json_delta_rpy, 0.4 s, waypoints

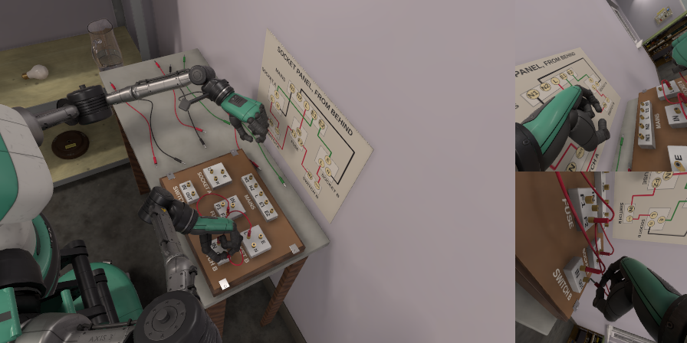R 486 -191 79, 7 -76 -64, 100 9 1, 0, tips 19 37 106, 19 54 107, 6 45 62, -10 43 56, -22 42 50. L 670 37 163, 24 -51 -82, -35 75 -57, 5, tips 18 -32 106, 18 -62 108, 6 -43 74, -10 -40 66, -21 -39 60. Base. Camera 313 -462 900, 35 46 -82, 87 -48 10

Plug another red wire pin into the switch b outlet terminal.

{"right": {"position": {"x": -1.6, "y": 0.0, "z": -2.6}, "thumb": {"thumb_x": 0.7, "thumb_y": 5.8, "thumb_z": -2.9}, "index": {"index_x": 1.6, "index_y": -5.6, "index_z": -2.6}, "ring": {"ring_x": -0.2, "ring_y": -0.2, "ring_z": -0.1}, "little": {"little_x": 0.5, "little_y": -0.4, "little_z": 0.3}}, "left": {"position": {"x": -0.1, "y": 0.0, "z": 0.1}, "thumb": {"thumb_x": 0.0, "thumb_y": 0.1, "thumb_z": 0.0}, "index": {"index_x": -0.7, "index_y": -0.2, "index_z": 0.1}, "middle": {"middle_x": 0.0, "middle_y": 0.0, "middle_z": -0.1}, "ring": {"ring_x": 0.0, "ring_y": 0.2, "ring_z": -0.4}, "little": {"little_x": 0.5, "little_y": 0.0, "little_z": -0.1}}, "base": {"forward": 0.1, "left": 0.0, "turn_left": 0.0}}
